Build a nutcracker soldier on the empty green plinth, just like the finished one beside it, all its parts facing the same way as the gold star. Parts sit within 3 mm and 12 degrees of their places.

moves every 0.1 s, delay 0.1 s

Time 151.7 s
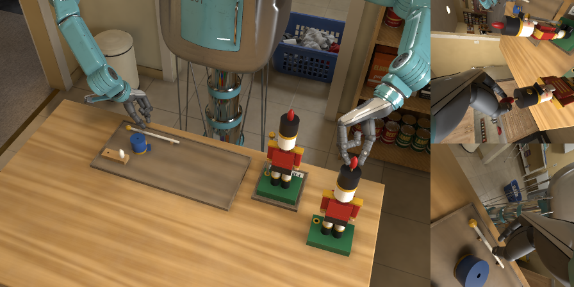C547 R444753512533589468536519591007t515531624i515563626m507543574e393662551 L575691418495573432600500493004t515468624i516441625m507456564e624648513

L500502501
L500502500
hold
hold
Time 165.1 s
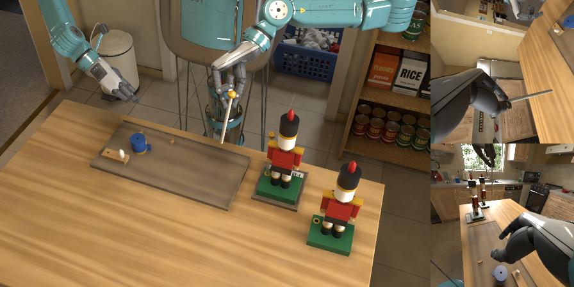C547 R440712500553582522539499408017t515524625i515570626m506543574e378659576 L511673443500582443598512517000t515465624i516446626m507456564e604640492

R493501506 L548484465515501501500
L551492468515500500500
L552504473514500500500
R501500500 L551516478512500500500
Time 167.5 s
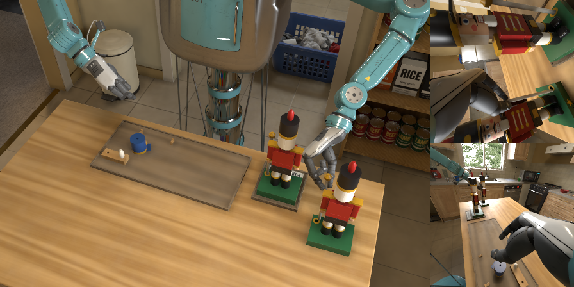C547 R438713502553582522539500408017t515524625i515570626m506543574e377659578 L566725428521569431596499527000t515465624i516446626m507456564e622654512

L499502501498500503500
L500502501
L500502500
L500503500
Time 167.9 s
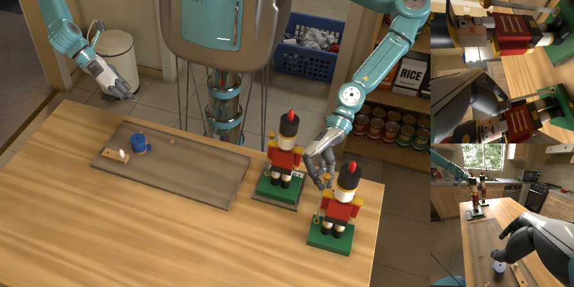C547 R438713502553582522539500408017t515524625i515570626m506543574e377659578 L566726429519569430596502527000t515465624i516446626m507456564e622655512

L500503500
L500503500
hold
hold
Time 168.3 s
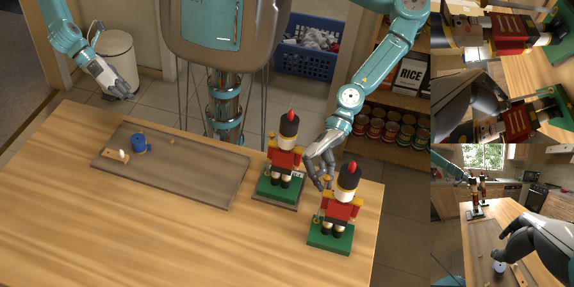C547 R438713502553582522539500408017t515524625i515570626m506543574e377659578 L566728428519569430596502527000t515465624i516446626m507456564e622655512

hold
L500502499501500500500i501506498
L501504498t501495499i501505499m500500501
L501505498501500501500t500496499m500500502
L501506498502500501500t500497499i501504499m500501503
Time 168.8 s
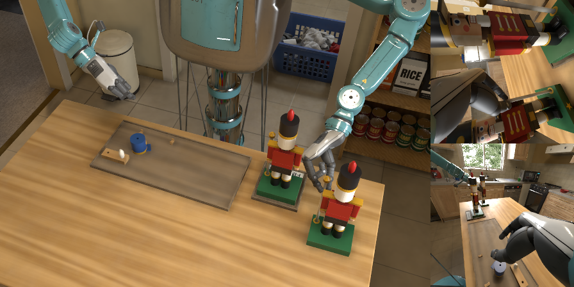C547 R438713502553582522539500408017t515524625i515570626m506543574e377659578 L566729428519569430596501527000t515464624i516446626m507456564e622656511

L501505499m500501504
L501504498501500500500t500498499
L500503499i500503499m500500503
hold
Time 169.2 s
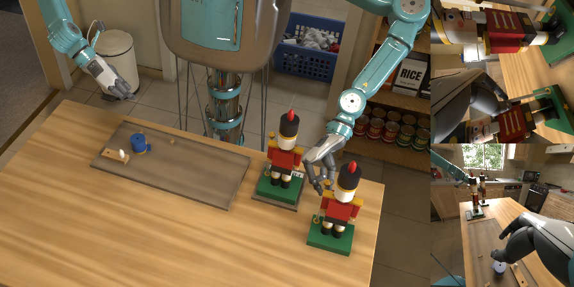C547 R438713502553582522539500408017t515524625i515570626m506543574e377659578 L567731427518571432596502527000t515466624i517446626m507457569e621656510

Lm500500502
hold
Lt500498500
Lm500500501
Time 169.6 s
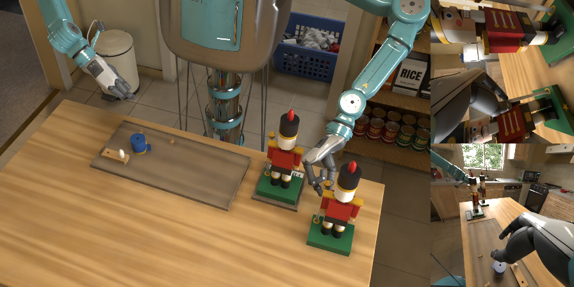C547 R438713502553582522539500408017t515524625i515570626m506543574e377659578 L566731427518571432596502527000t515466624i516446626m507457571e621657510

hold
hold
L500501500
hold
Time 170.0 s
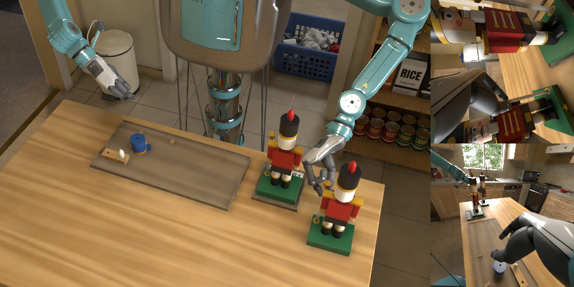C547 R438713502553582522539500408017t515524625i515570626m506543574e377659578 L566731427518571432596502527000t515466625i516446626m507457571e621657510

Li500502500
Lt500499500i500501500
Lt500501500i500500499
Lt500502500i500499499
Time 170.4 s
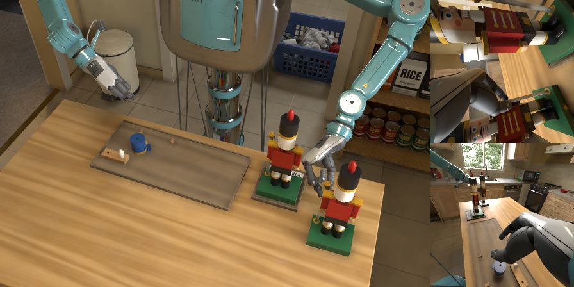C547 R438713502553582522539500408017t515524625i515570626m506543574e377659578 L566731427518571432596502527000t515466625i516446626m507457571e621657510

Lt500502500i499496500
Lt501502500i499492501
Lt501503500i499491500
hold
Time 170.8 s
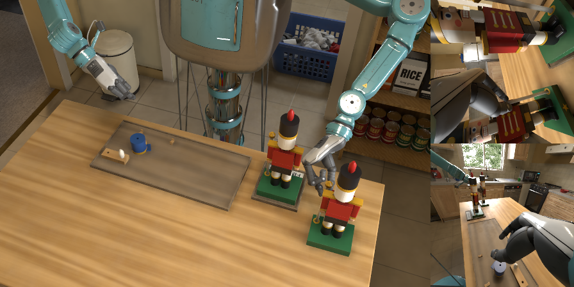C547 R438713502553582522539500408017t515524625i515570626m506543574e377659578 L566731427518571432596502527003t515469625i516446626m507457571e621657510

Lt500499500i499494499m500500501
Lt500497499i500497499m500500502
Li500499500
hold
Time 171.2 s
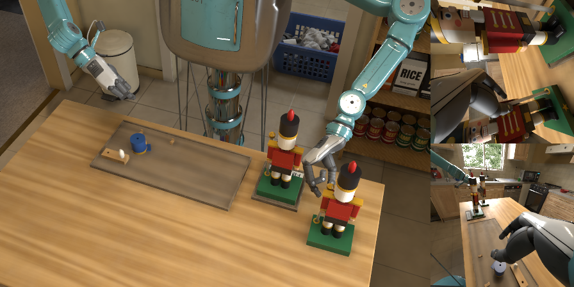C547 R438713502553582522539500408017t515524625i515570626m506543574e377659578 L566731427518571432596502527006t515468624i516439625m507457573e621657510

Lt500499500m499500501
hold
hold
Lt500503500i500497500
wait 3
L500502500
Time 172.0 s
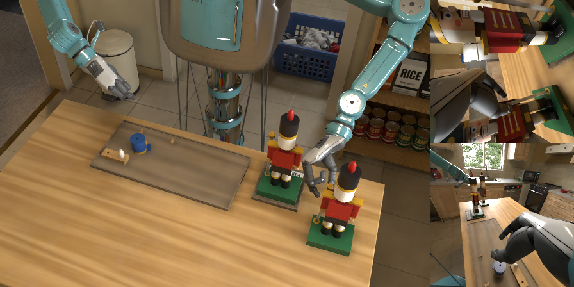C547 R438713502553582522539500408017t515524625i515570626m506543574e377659578 L566731427518571432596502527009t515470624i516437626m506456574e621657510

L501507500501499501500
L501511499502498501500i499499500
L501512499503498502500
L501513499503498502500
